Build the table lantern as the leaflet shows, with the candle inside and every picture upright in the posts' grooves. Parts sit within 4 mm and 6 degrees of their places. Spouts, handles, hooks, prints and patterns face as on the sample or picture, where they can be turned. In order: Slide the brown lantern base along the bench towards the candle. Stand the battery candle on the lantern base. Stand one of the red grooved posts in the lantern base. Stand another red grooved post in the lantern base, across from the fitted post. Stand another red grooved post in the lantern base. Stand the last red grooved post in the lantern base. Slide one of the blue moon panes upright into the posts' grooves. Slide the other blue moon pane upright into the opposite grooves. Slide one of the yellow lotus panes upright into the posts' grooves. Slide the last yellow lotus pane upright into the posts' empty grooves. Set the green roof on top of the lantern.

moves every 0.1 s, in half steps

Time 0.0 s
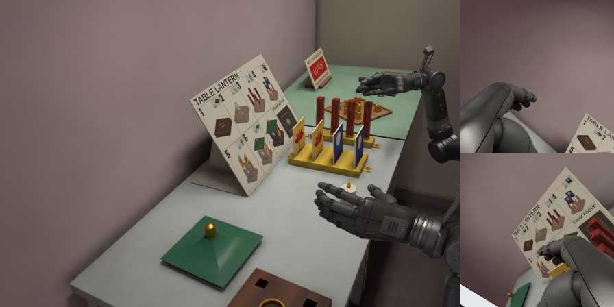C529 R613618549440497420420497560096t515488623i521606624m504606625r487607622l472604602e689695572 L548613405467509594592528529096t515512623i521394624m504394625r487393622l472396602e587693351

R502498499 L502498499
R502494499 L502494499
R504486499e513484499 L504486499e504488499
R507474498e521470497 L507474498e509478498
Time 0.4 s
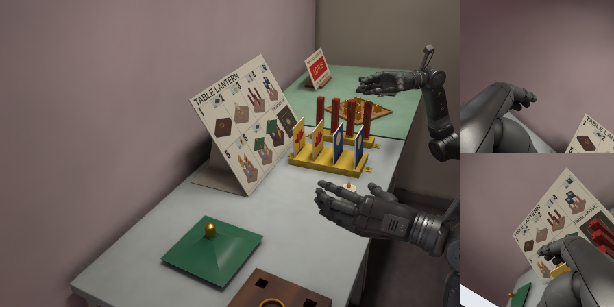C529 R613616549440497420420497560096t515488623i521606624m504606625r487607622l472604602e690693573 L548611405468509594592528529096t515512623i521394624m504394625r487393622l472396602e588692350

R507464498501500502500e524460494 L509464496501500502500e513470499
R505458497e522454494 L505458497e513462497
R502450499e520444495 L502450499e512452495
R502442499e519436499 L502442499e510442492
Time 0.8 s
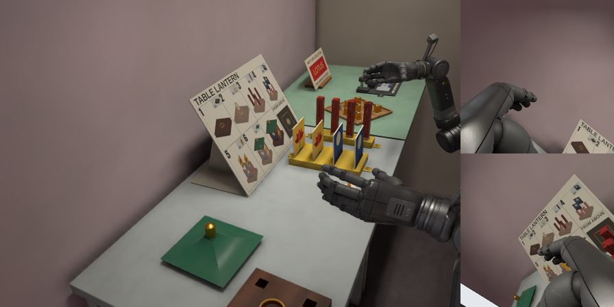C529 R614606548440497420420496560096t515488623i521606624m504606625r487607622l472604602e695683572 L549601404468508594591529529096t515512623i521394624m504394625r487393622l472396602e590684349

R502448501e518442496 L502448501e510448494
R502456501e514450493 L500456500e511456499
R500460500e512454493 L500460500e510460501
R500458500e512452495 L500456500e509458498
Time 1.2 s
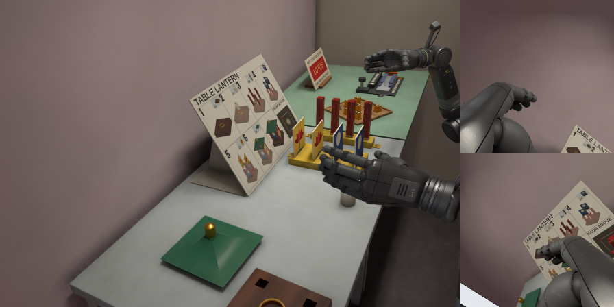C529 R614597548440497420420496560096t515488623i521606624m504606625r487607622l472604602e698672571 L549592404468509594591528529096t515512623i521394624m504394625r487393622l472396602e592673349

R499458502e512454495 L500458500e508458500
R502460501e510456492 L500462500e510462501
R500458500e510454494 L500458500e510458501
R500460500e510454494 L499458502e508458500
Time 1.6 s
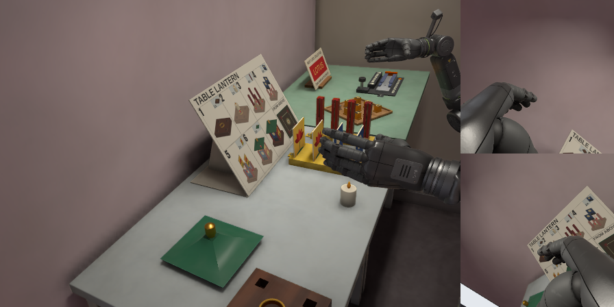C529 R614588548440497420420496560096t515488623i521606624m504606625r487607622l472604602e700662570 L549583404467508594591528529096t515512623i521394624m504394625r487393622l472396602e594664349

R499462502e510456494 L499460502e508460502
R499458502e509452496 L499458502e508458500
R498454501e509450496 L500456500e506454500
R500458500e509452496 L500458500e506458500
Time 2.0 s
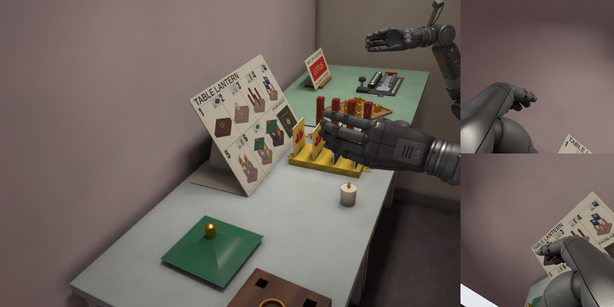C529 R614579548440497420420496560096t515488623i521606624m504606625r487607622l472604602e702652569 L549574405468509594591528529096t515512623i521394624m504394625r487393622l472396602e595656349

R499460502e509454496 L500458500e506458500
R499460502e509454498 L498458501e504458499
R498462501e509456498 L498462501e504460501
R498462499e509456498 L498464501e504462501
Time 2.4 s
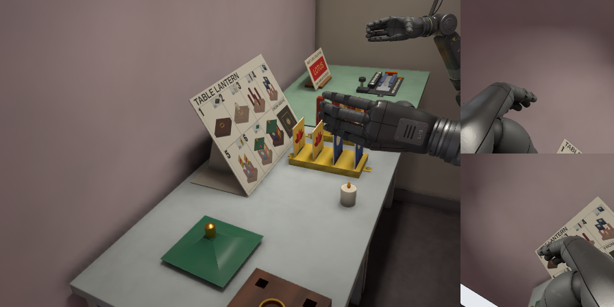C529 R614571549440497420420496560096t515488623i521606624m504606625r487607622l472604602e704643568 L549566405468509594591528529096t515512623i521394624m504394625r487393622l472396602e597647349

R500464500e507458498 L499464502e504462501
R499464502e507458498 L500462500e504460499
R499462502499500498500e508456500 L500460500e504460499
R499460502e508454500 L499460502498500499500e502458501
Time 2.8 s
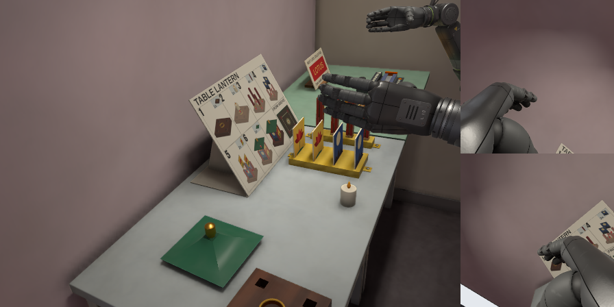C529 R614564549440497420420497560096t515488623i521606624m504606625r487607622l472604602e705634568 L549558405467509594591528529096t515512623i521394624m504394625r487393622l472396602e597639348

R500462500e511454499 L499464502e503460503
R498468499e514460495 L500470500e507468504
R500478500e513470497 L500478500e507480504
R499490502e510482501 L499488502
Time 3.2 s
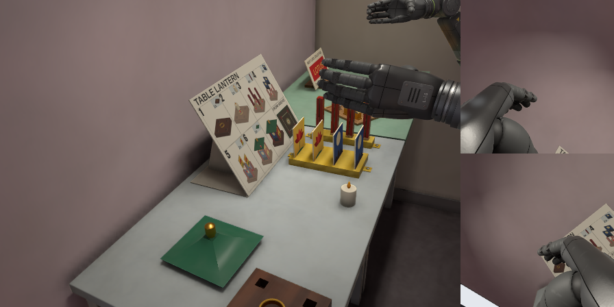C529 R613558549440497420420497560096t515488623i521606624m504606625r487607622l472604602e708625568 L548553405468510594591528529096t515512623i521394624m504394625r487393622l472396602e599633349

Re506494502
R500498500 L500496500
hold
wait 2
Lm500502500
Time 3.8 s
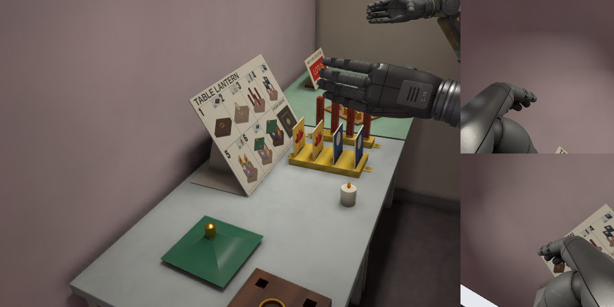C529 R613558549440497420420497560096t515488623i521606624m504606625r487607622l472604602e708625568 L548553405468509594592528529096t515512623i521394624m504394625r487393622l472396602e599632349

Li498500500m500519499r500511501l500502501
Li496500500m500544485r500542494l502524507
Li495500500m501555462r502564467l506554496
Lm502542456r503552448l507562468
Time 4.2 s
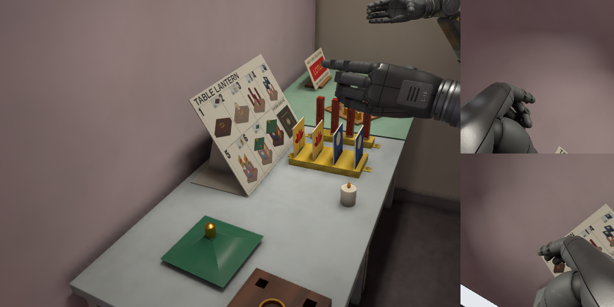C529 R613558549440497420420497560096t515488623i521606624m504606625r487607622l472604602e708625568 L548553405468509594592528529076t515512623i517395624m505447600r488449604l476436606e599632349

Li498500500m502519468r502525456l504538454
Lm501504487l502512462
Lm501501494r500500495l500500484
Li499500500m500500495r500499495l501500494
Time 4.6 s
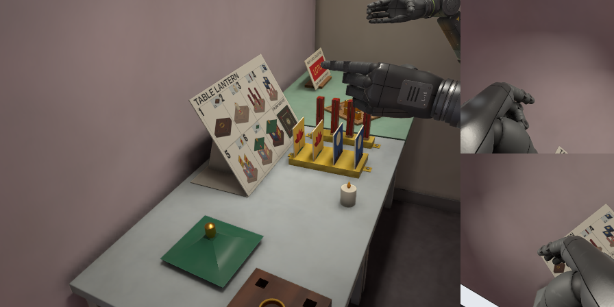C529 R613558549440497420420497560096t515488623i521606624m504606625r487607622l472604602e708625568 L548553405468509594592528529072t515512623i516395624m506456577r490461570l479462561e599632349

L500506500496500499500t500499500r500500498l500500498
L496518499488502497500i500501500m500500498r500500498
L492536498480502497500r500500499
L490550497472504497500
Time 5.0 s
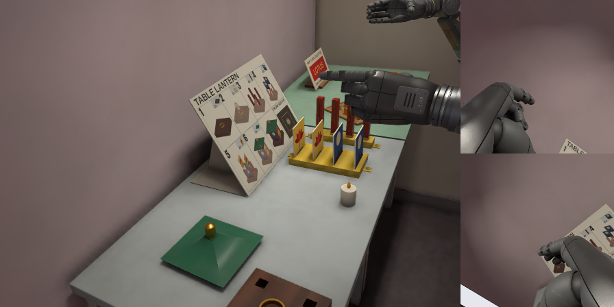C529 R613558549440497420420497560096t515488623i521606624m504606625r487607622l472604602e708625568 L547559405469520593592529525070t515511623i515396624m506456574r490461567l478461560e600632348

L488560499466504495500
L486564498462504494500r500499499
L488566499462506496500
L488564499462506496500
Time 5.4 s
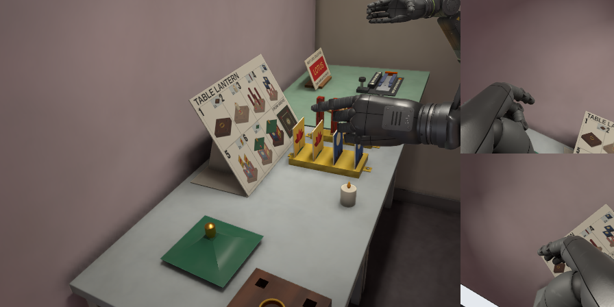C529 R613558549440497420420497560096t515488623i521606624m504606625r487607622l472604602e708625568 L545574404474545586594531513070t515511623i515396624m506456574r490460566l478461560e604632343

L485566500462504496500
L487566501464506496500
L487568501464506496500
L487566501463506498500
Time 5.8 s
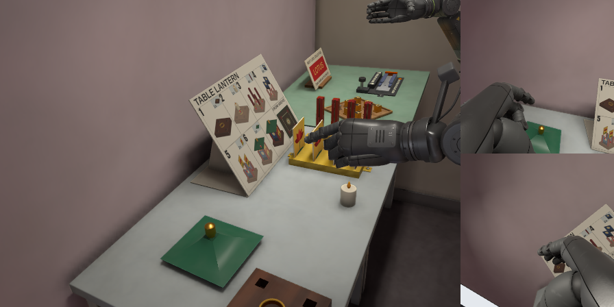C529 R613558549440497420420497560096t515488623i521606624m504606625r487607622l472604602e708625568 L542589404478567571595530501070t515511623i515396624m506456574r490460566l478461560e607631339

L485566500461506498500
L485568502461506498500
L483568502463508498500
L482570499463508500500
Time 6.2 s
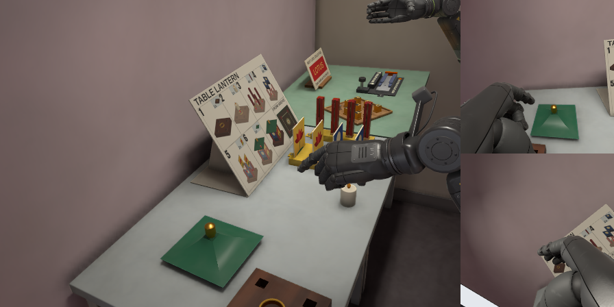C529 R613558549440497420420497560096t515488623i521606624m504606625r487607622l472604602e708625568 L539604403483584552596527488070t515511623i515396624m506456574r490460566l478461560e609628336

L478568498463508500500
L476568498465508501500
L472568497465508501500
L470570496462510502500
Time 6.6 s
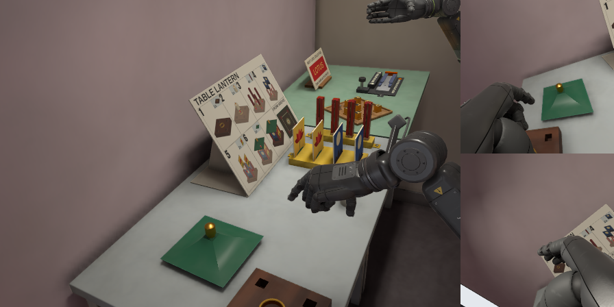C529 R613558549440497420420497560096t515488623i521606624m504606625r487607622l472604602e708625568 L533620401485595528594522475070t515511623i515396624m506456574r490460566l478461560e609624334

L467566493464510503500
L465566493464510503500
L461568492464510503500
L459568491466512503500
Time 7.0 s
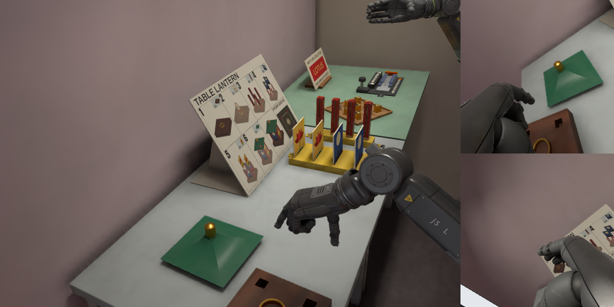C529 R613558549440497420420497560096t515488623i521606624m504606625r487607622l472604602e708625568 L525635398486599504592515463070t515511623i515396624m506456574r490460566l478461560e605620335

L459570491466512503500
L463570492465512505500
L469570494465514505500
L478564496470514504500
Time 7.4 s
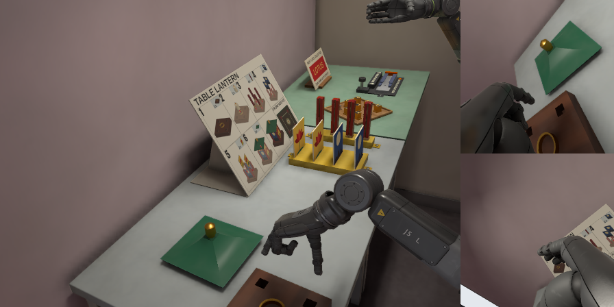C529 R613558549440498420420497560096t515488623i521606624m504606625r487607622l472604602e708625568 L518650396483597481587506451070t515511623i515396624m506456574r490460566l478461560e602624340

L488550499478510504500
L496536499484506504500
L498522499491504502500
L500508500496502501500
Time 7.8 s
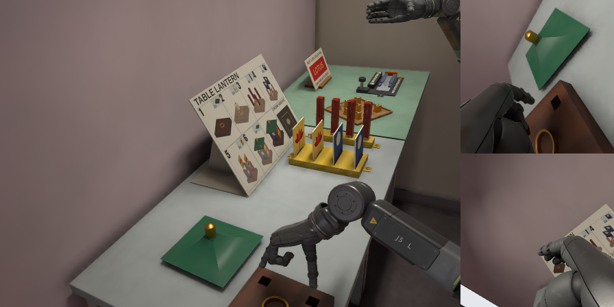C529 R613558549440497420420497560096t515488623i521606624m504606625r487607622l472604602e708625568 L516657395480594472585502447070t515511623i515396624m506456574r490460566l478461560e601626342

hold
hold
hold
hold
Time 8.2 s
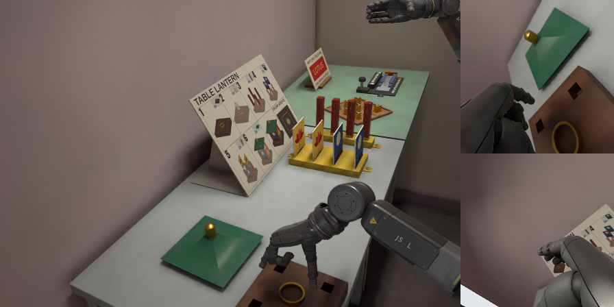C529 R613558549440497420420497560096t515488623i521606624m504606625r487607622l472604602e708625568 L516657395480594472585502447070t515511623i515396624m506456574r490460566l478461560e601626342

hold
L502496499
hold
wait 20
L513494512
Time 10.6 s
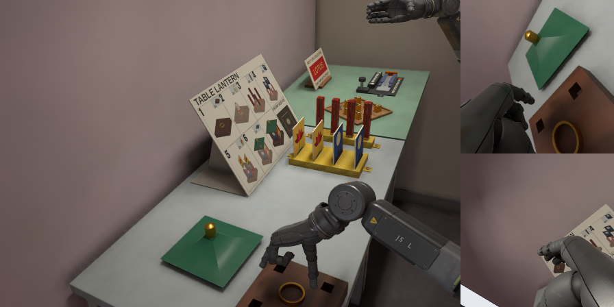C529 R613558549440497420420497560096t515488623i521606624m504606625r487607622l472604602e708625568 L516657395480594472585502447070t515511623i515396624m506456574r490460566l478461560e601626342

L524492525498502499500
L538492537496502499500
L543494541496502501500
L538502535
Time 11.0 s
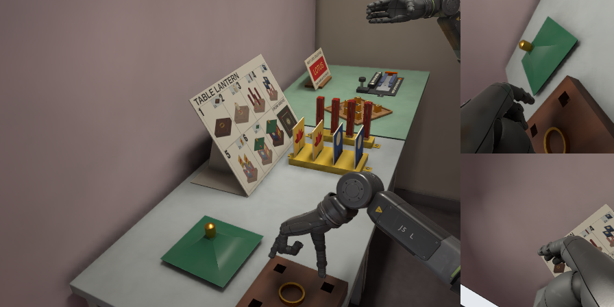C529 R613558549440497420420497560096t515488623i521606624m504606625r487607622l472604602e708625568 L523655402479593470584501446070t515511623i515396624m506456574r490460566l478461560e600628343

L527514524498500499500
L515522512
L507524506498502499500
L502516501
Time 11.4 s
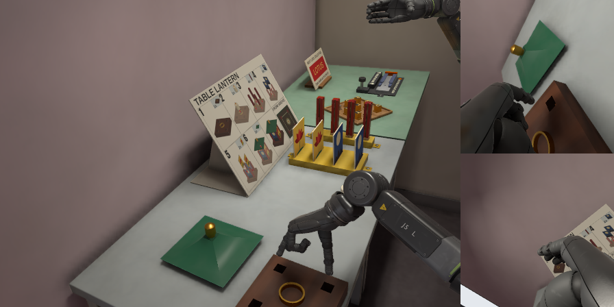C529 R613558549440497420420497560096t515488623i521606624m504606625r487607622l472604602e708625568 L526659405479593469584500446070t515511623i515396624m506456574r490460566l478461560e601630345

hold
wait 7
L502498501
hold
L502510501
